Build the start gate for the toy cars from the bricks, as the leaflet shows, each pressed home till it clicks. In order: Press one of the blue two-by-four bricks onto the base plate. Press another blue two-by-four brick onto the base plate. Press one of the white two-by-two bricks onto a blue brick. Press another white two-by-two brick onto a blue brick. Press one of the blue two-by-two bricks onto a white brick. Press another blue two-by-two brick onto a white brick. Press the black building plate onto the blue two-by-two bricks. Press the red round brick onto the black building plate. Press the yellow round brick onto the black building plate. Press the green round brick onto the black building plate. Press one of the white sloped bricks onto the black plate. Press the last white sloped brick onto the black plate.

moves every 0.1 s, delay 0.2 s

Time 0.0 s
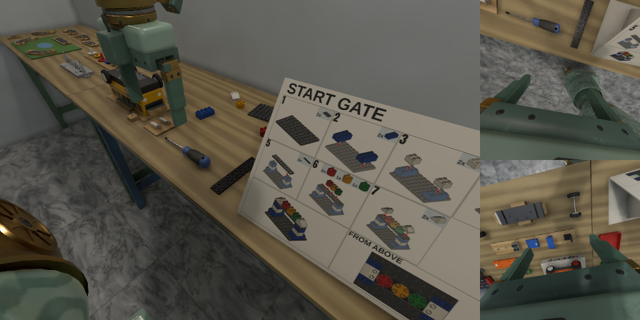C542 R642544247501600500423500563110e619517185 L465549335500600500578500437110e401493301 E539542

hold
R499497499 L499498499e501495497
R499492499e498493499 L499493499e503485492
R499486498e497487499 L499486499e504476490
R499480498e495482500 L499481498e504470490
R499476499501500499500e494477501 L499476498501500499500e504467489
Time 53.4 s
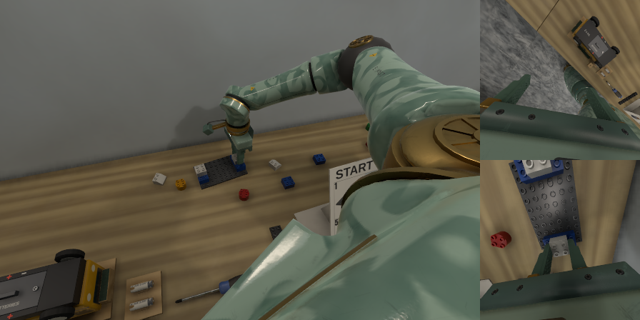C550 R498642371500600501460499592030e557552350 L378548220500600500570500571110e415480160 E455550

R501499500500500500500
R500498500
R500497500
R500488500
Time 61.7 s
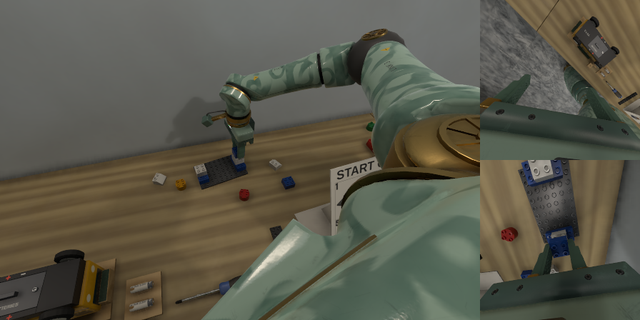C550 R498634371500600500460500592030e561549349 L378548220500600500570500571110e415480159 E455550

R500502500
R500502500
R500503500
R500503499
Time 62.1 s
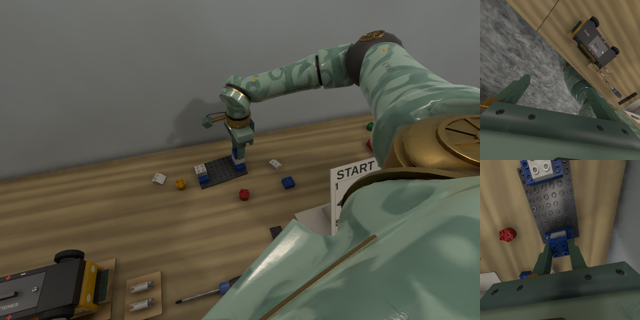C550 R498636371500600500460500592030e560550349 L378548220500600500570500571110e415480159 E455550

R500505499
R501508500
R501509500
R501509500
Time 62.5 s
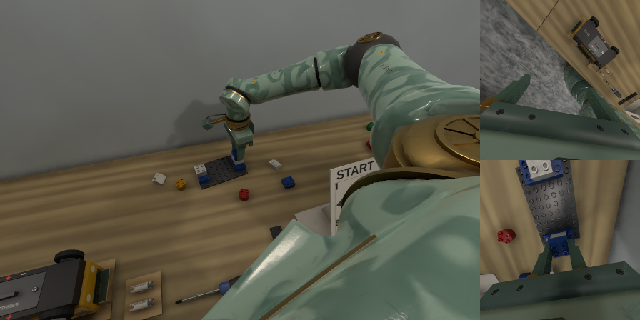C550 R498637371500600500460499592030e559551350 L378548220500600500570500571110e415480159 E455550

R501509500
hold
hold
R501504500
R501501500500500500513
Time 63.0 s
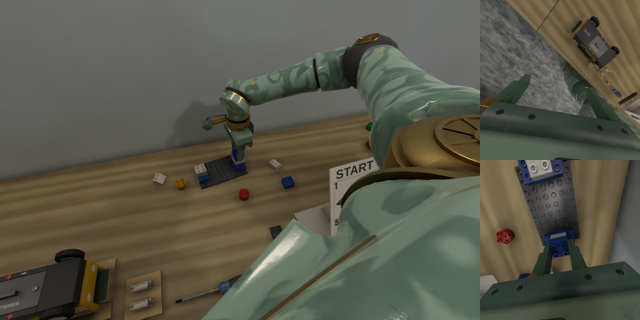C550 R498638371500600501460499592030e559551350 L378548220500600500570500571110e415480160 E455550

R501500500
hold
hold
R500497499
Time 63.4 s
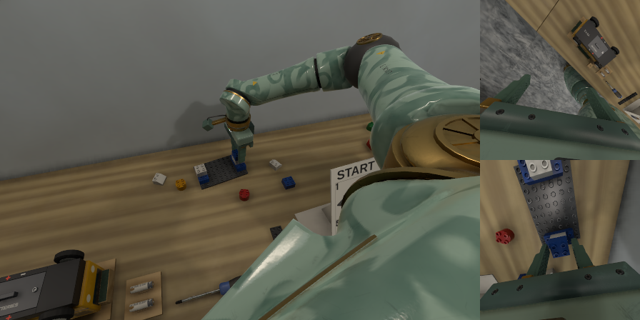C550 R498638371500600501460499592043e560551349 L378547220500600500570500571110e415480159 E455550

R500488500
R500479500
R503477498
R506479496499500500510
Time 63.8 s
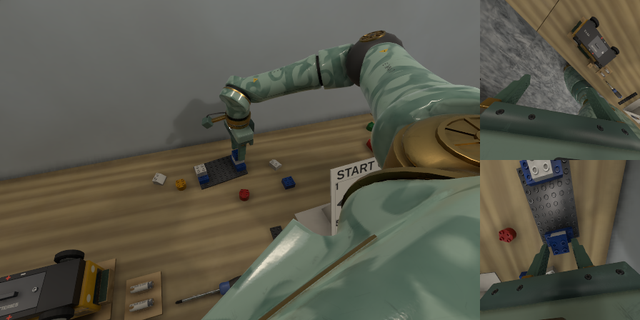C550 R498633371500600501460499592043e561549349 L378547220500600500570500571110e415480159 E455550

R513484494499501500500
R518491491
R525497488500502500500
R531501484
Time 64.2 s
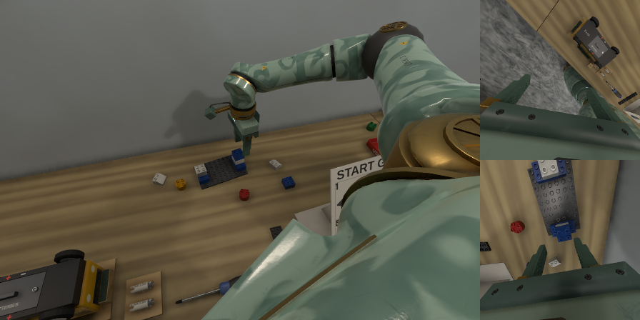C550 R503626368500600500461500592053e568545348 L378548220500600500570500571110e415480159 E455550

R537506481500502500500
R542511479500503499500
R543514478500503499500
R539513480500503500500
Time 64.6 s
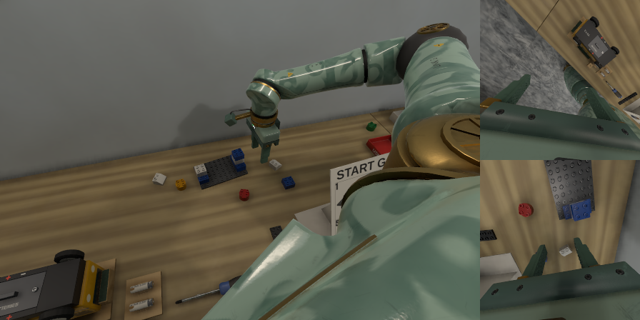C550 R517628361500600500464500593053e579545343 L378548220500600500570500571110e415480159 E455550

R533512484499503500500
R526510487
R520507490500501500500
R514505493
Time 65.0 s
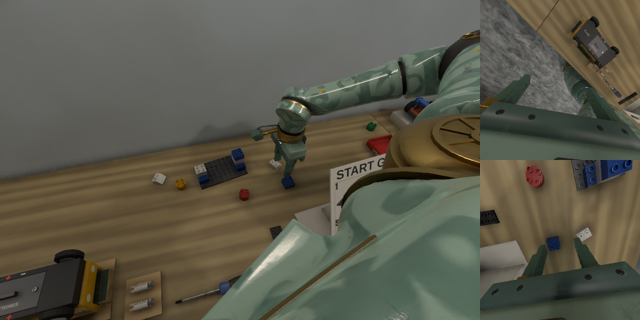C550 R534634353500600500468500595053e593543334 L378547220500600500570500571110e415480159 E455550

R510503495
R506502497
R503501498
hold
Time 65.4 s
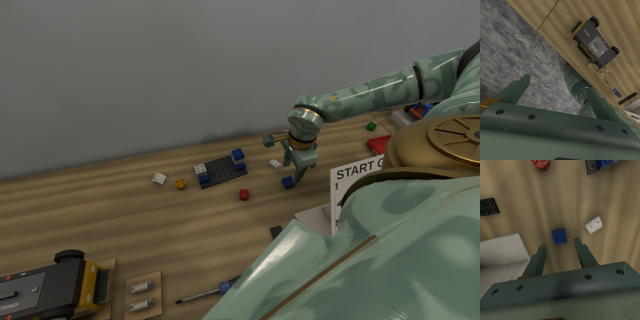C550 R538636351499600500468500595053e596542331 L378547220500600500570500571110e415480159 E455550

hold
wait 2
R499509500
R499518500
R499521500
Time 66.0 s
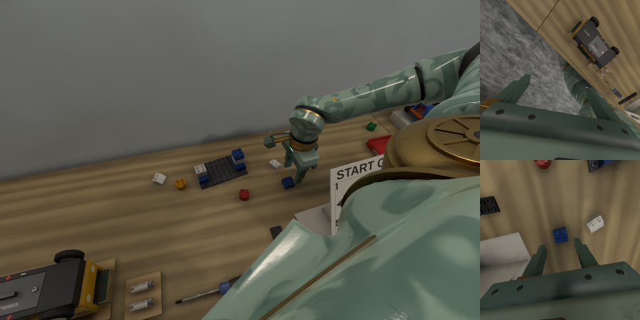C550 R538636351499600500468500595053e596542331 L378547220500600500570500571110e415480159 E455550

R499519500
R500516500500500500500
R501512500
R500508500
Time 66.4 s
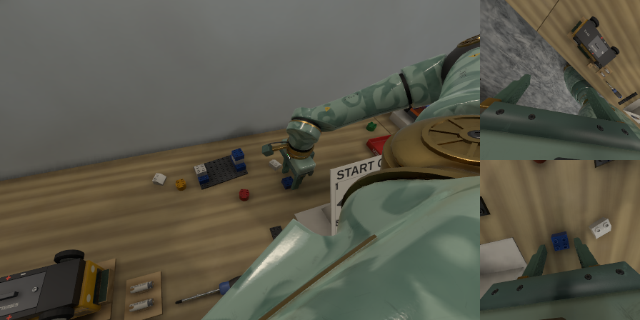C550 R538645350500600500468500595053e593544334 L378547220500600500570500571110e415480159 E455550

R500505500
hold
hold
R500500500500500500460
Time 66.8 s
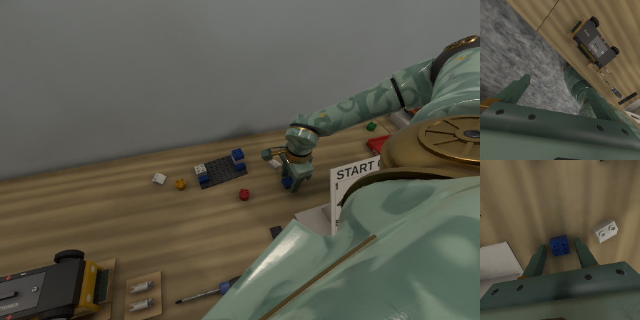C550 R538649351500600500468500595053e591546336 L378547220500600500570500571110e415480159 E455550

R500500500500500500460
R500500500500500500460
hold
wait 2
R500499499500500500461
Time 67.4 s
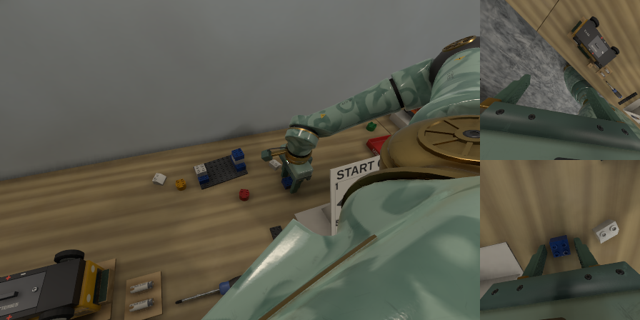C550 R538649351500600500468500595039e590546336 L378547220500600500570500571110e415480159 E455550

hold
hold
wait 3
R500489500
R499478500
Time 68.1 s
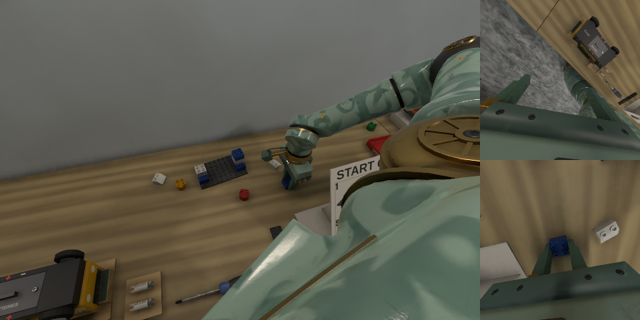C550 R538649351500600500468500595030e591546336 L378547220500600500570500571110e415480159 E455550

R494472501
R487469502
R479470502500499499500
R471472503500498499500
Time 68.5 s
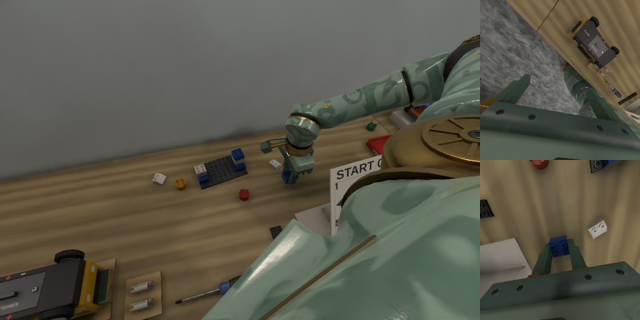C550 R535637351500600500468500595030e594543333 L378547220500600500570500571110e415480159 E455550

R464476504500498500500
R459480504e472500520
R455484505499498500500
R451486506
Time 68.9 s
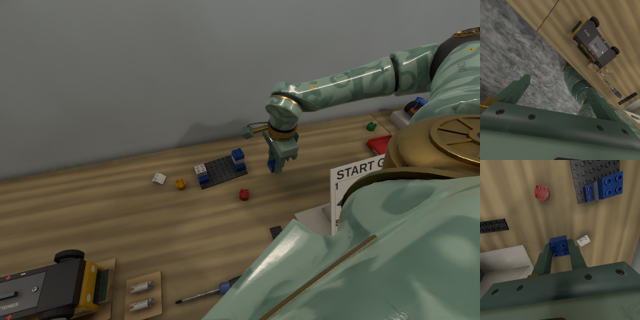C550 R520627352500600500466500594030e586544339 L378548220500600500570500571110e415480159 E455550

R450490505500498501500
R449491505
R450493505500498500500
R450495505500498500500
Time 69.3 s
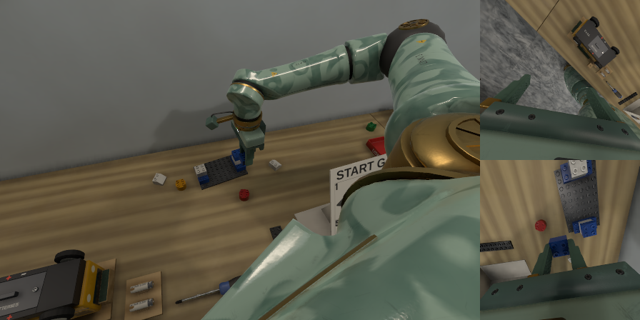C550 R501622355500600500464500593030e572544346 L378548220500600500570500571110e415480159 E455550

R452498505501498501500
R456502504
R464508504500499501500
R472513503
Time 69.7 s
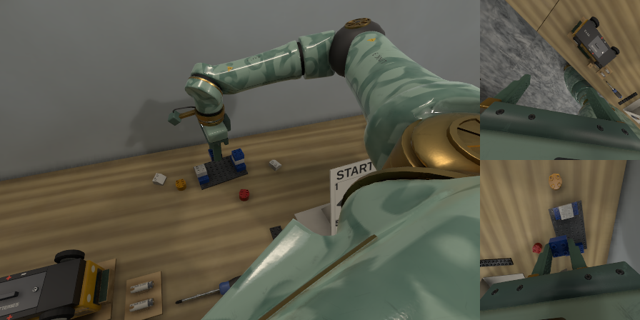C550 R478621357501600500461500592030e547546352 L378548220500600500570500571110e415480159 E455550

R483519502
R493523501
R499521500
R500515500
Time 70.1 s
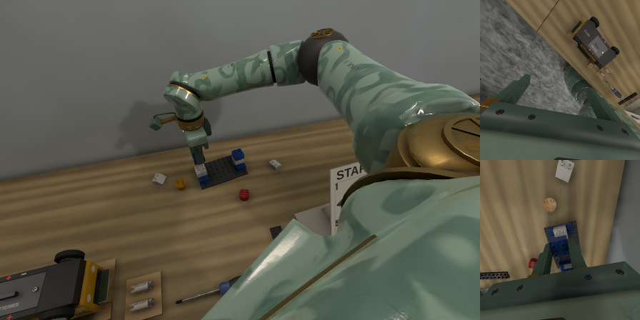C550 R469627358500600499460501592030e538549351 L378548220500600500570500571110e415480159 E455550

R501510500
R501506500
R501503499
hold
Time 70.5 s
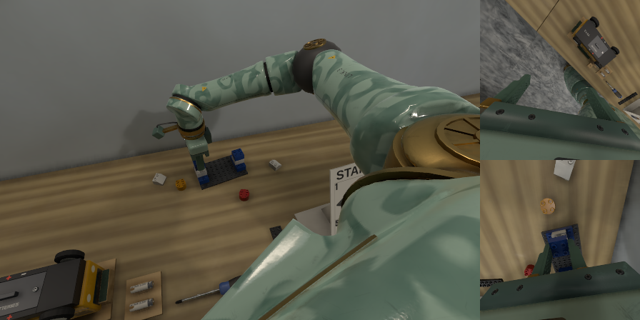C550 R469634358500600500460500592030e536554350 L378548220500600500570500571110e415480159 E455550

hold
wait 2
R500501501
hold
R500502500
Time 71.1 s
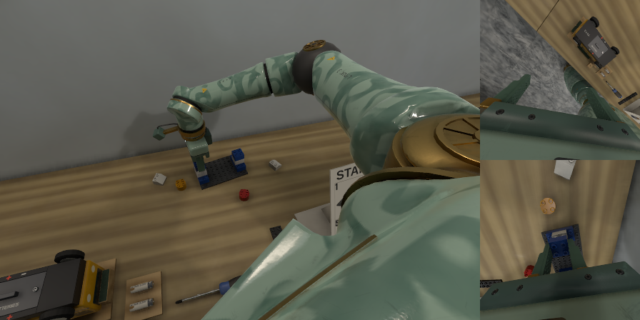C550 R469634358500600500460500592030e536554350 L378548220500600500570500571110e415480159 E455550

R500503500
R500503500
R500502500
R500502500
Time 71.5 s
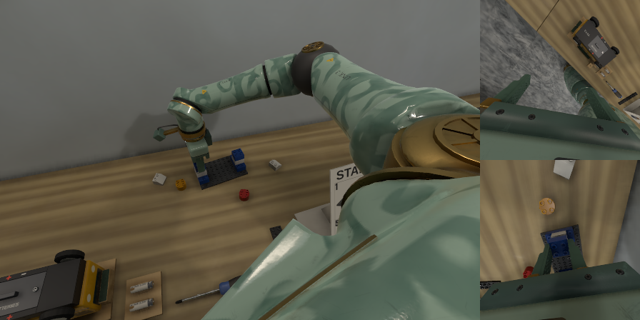C550 R469636358500600500460500592030e536554350 L378548220500600500570500571110e415480159 E455550

R501503500
R501506500
R501508500
R501510500500499499500
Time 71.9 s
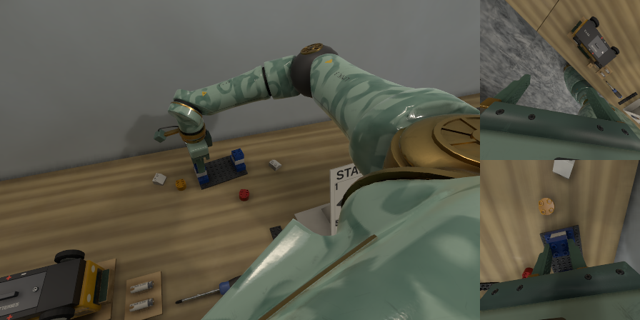C550 R469637359500600500460500592030e536555350 L378548220500600500570500571110e415480159 E455550

R501511500
hold
hold
hold
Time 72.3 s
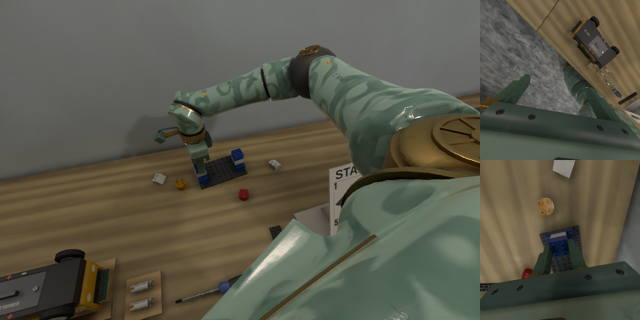C550 R468638359500600500460500592030e535556351 L378548220500600500570500571110e415480160 E455550

R501505500500500500500
R501501500500500500513
R501500500
hold
hold
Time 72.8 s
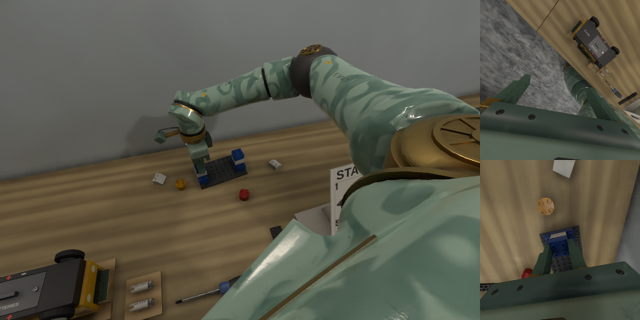C550 R469637358500600500460500592030e536555350 L378548220500600500570500571110e415480159 E455550

R500500499
hold
R500498500
R500489500
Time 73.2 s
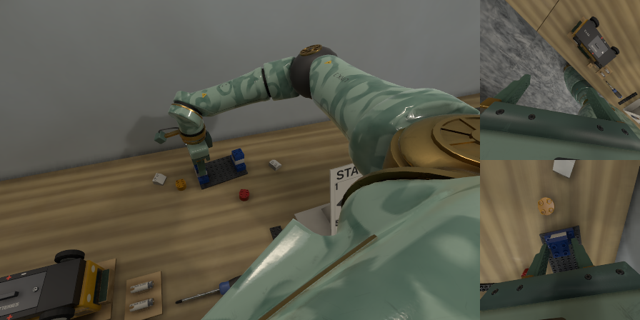C550 R469638358500600500460500592043e535556350 L378548220500600500570500571110e415480159 E455550

R501479500
R503474499500501500500
R506474499500503500539
R512478499500506500500
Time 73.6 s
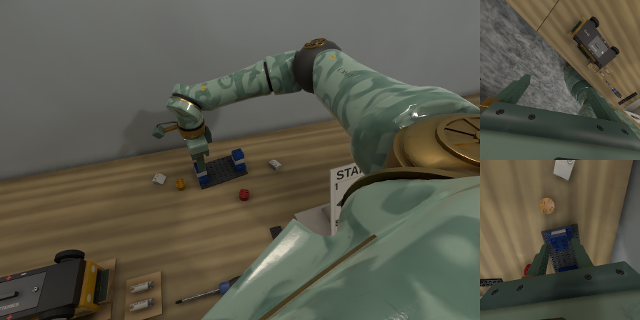C550 R469630358500600500461500592043e538552351 L378548220500600500570500571110e415480159 E455550

R519482498500509499500
R527487497500512499500
R532490496500515500500
R535494496500517500500
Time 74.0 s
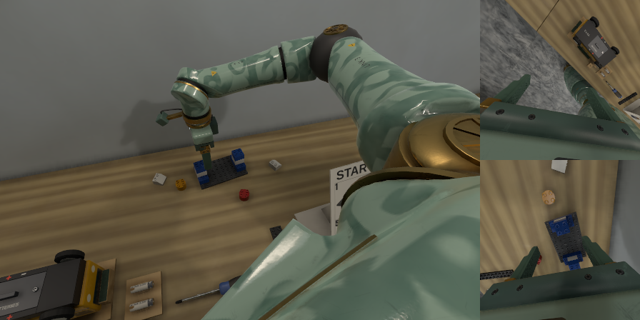C550 R477622357500600501473500596082e547547352 L378548220500600500570500571110e415480159 E455550

R537497496499518500500
R537499496499518500500
R537501496500517499500
R538503496500517499500
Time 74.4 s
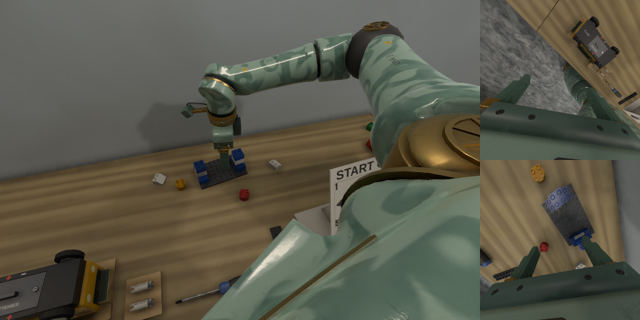C550 R493620356499600500499500600082e563546349 L378548220500600500570500571110e415480159 E455550

R538504496500518499500
R537504496500518499500
R537505496500518500500
R536505496500517500500
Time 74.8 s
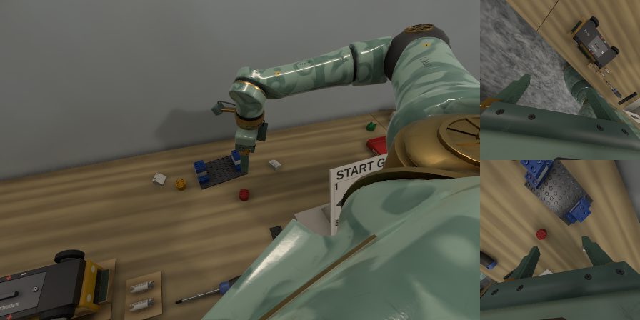C550 R509622354500600500526500596082e577545344 L378548220500600500570500571110e415480159 E455550

R535505496500516499500
R533504496500515499500
R531504496500512500500
R529504496500508500500
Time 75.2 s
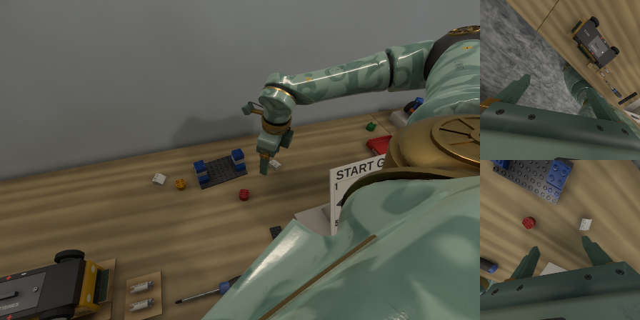C550 R523624353500600500547499588082e587544338 L378548220500600500570500571110e415480159 E455550

R525503497500505500500
R515502498
hold
hold
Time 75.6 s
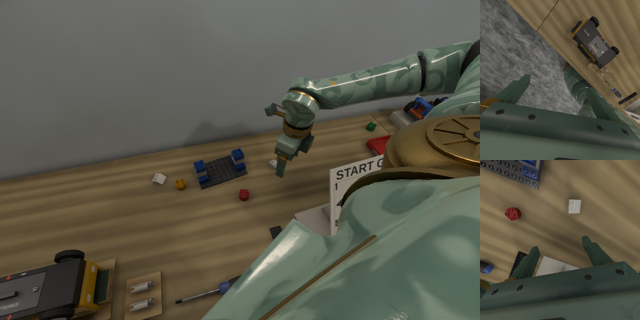C550 R535626351500600500557500582082e597541330 L378548220500600500570500571110e415480159 E455550

hold
hold
B501505497
B503515493
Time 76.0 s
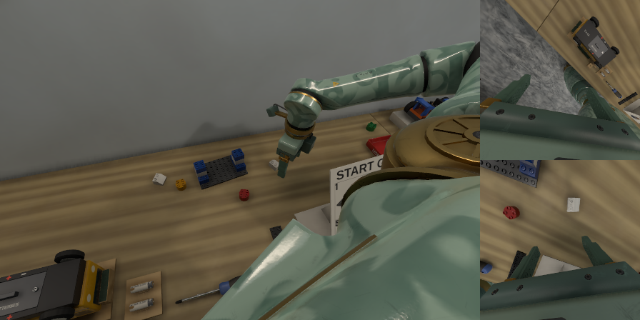C550 R535626351500600500557500582082e597541330 L378548220500600500570500571110e415480159 E455550

B505525488
R498498498 B507534484
B508543480
B510550476
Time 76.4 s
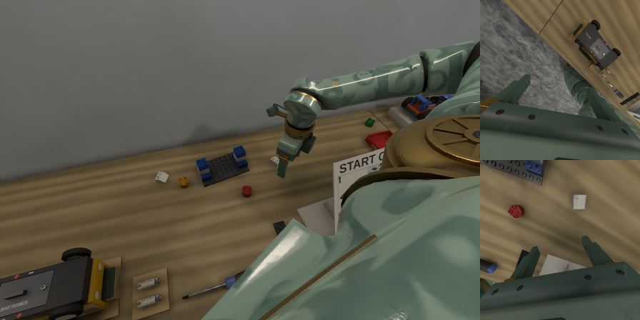C550 R535626351500600500557500582082e597541330 L378548220500600500570500571110e415480159 E455550

B512555473
B513558472
B512559472
B512560471
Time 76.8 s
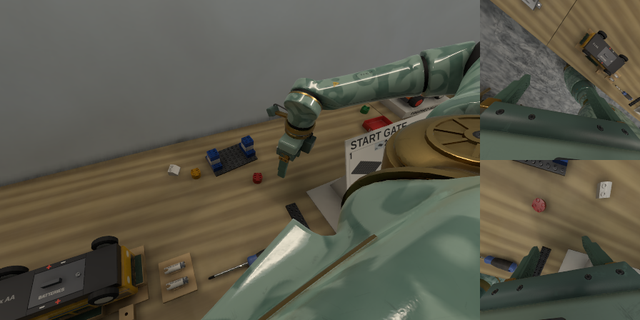C550 R535626351500600500557500582082e597541330 L378548220500600500570500571110e415480159 E455550

B512558472
B512556473
B511550476
B509543480
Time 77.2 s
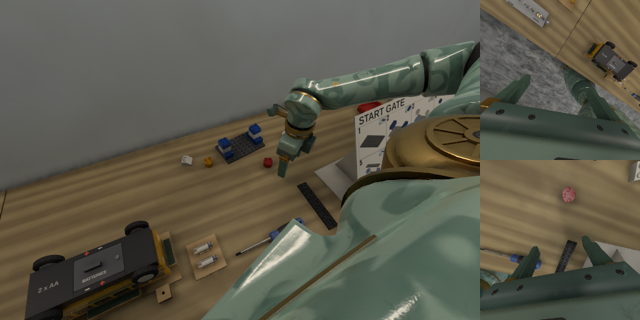C550 R535626351500600501557499582082e597541331 L378548220500600500570500571110e415480159 E455550

B507534484
B505525488
B503515492
hold
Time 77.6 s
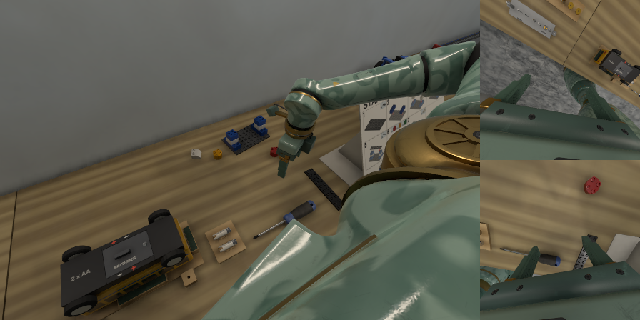C550 R535626351500600501557499582082e598541331 L378548220500600500570500571110e415480160 E455550

hold
hold
hold
hold
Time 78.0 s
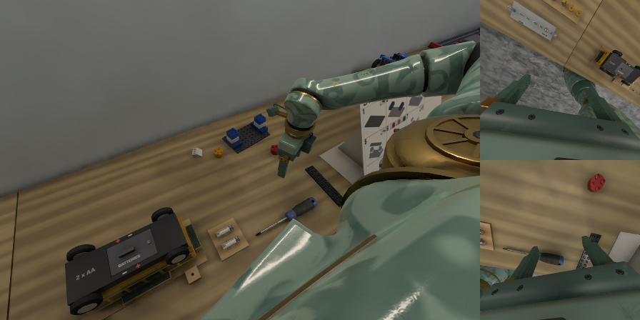C550 R535626351500600500557500582082e597541330 L378548220500600500570500571110e415480159 E455550

R508502498500502500500
R518506498500505500500
R524508497500510500500
R527508496500513500500
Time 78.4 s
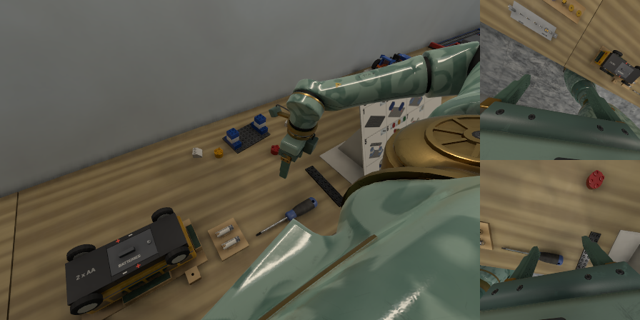C550 R538627351500600500559500580082e599540328 L378548220500600500570500571110e415480159 E455550

R529509495500515500500
R530510496500517500500
R529509496500516500500
R525508497500513500500
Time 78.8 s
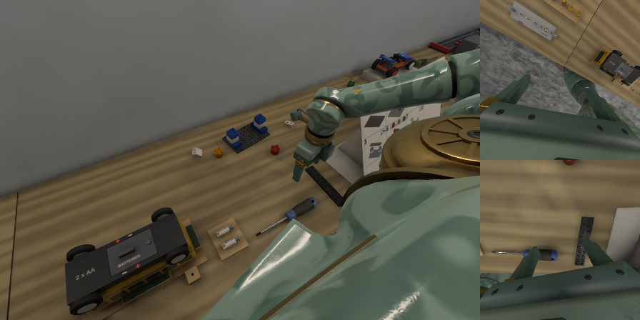C550 R551632349500600500576500565082e605537322 L378548220500600500570500571110e415480159 E455550

R520506497500510500500
R516505497500508500500
R513504498501506499500
R511503499501504499500
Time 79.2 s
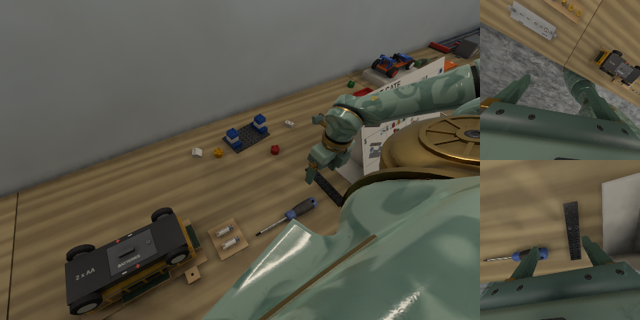C550 R560635348500600500586500551082e608535317 L378548220500600500570500571110e415480159 E455550

R508502499500502500500
R506502499
hold
hold
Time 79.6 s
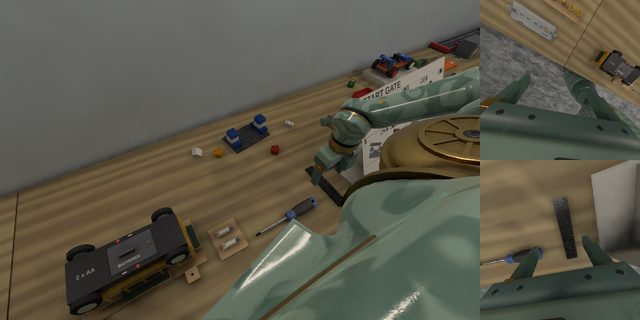C550 R563636347500600500588500548082e609534316 L378548220500600500570500571110e415480159 E455550

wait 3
R499509500e498506504
R498519501e494510510
R499523501
R500523500
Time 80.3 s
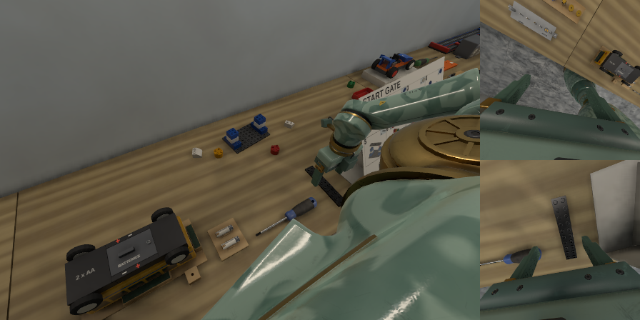C550 R563639348500600500588500548082e608536318 L378548220500600500570500571110e415480159 E455550

R500518500500499500500
R500513500
R500509499
R500506499
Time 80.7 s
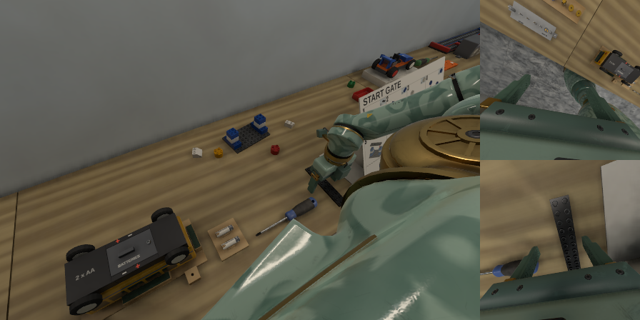C550 R563648348500600500587500549082e604539323 L378548220500600500570500571110e415480159 E455550

R500503500
hold
hold
R500499500500500500460
